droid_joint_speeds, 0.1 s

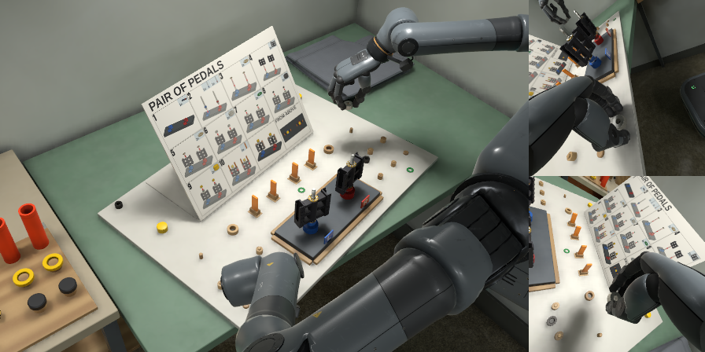R joints 28 75 -38 111 80 -48 -8, 563 -263 157, 0 0 -100, 71 70 0, 15, tips 17 30 123, 25 61 124, 6 63 124, -13 42 57. L joints 26 85 -67 127 83 -25 -35, 383 220 28, 0 0 -100, -31 95 0, 33, tips 17 -22 123, 26 -72 125, 6 -72 124, -13 -40 67. Torso joints 720. Base. Camera -31 740 1045, 46 -54 -71, -76 -66 0

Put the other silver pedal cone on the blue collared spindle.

[-0.07, 0.08, -0.02, 0.61, -0.30, -0.08, 0.46, 0.99, 0.000, 0.000, 0.000, 0.000, 0.000, 0.000, 0.000, 0.000, 0.000, 0.000, 0.000, 0.000, 0.00, 0.00, 0.00, 0.00, 0.00, 0.00, 0.00, 0.66, 0.000, 0.000, 0.000, 0.000, 0.000, 0.000, 0.000, 0.000, 0.000, 0.000, 0.000, 0.000, 0.000, 0.000, 0.000, 0.00]
